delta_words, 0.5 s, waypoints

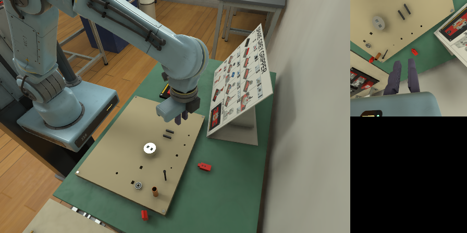R 16 421 348, 0 100 0, 74 0 68, 16. Base. Camera 602, -1 77 64, 100 2 0

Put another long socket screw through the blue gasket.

R left 47 up 3 near 92 ccw 36 B500500500
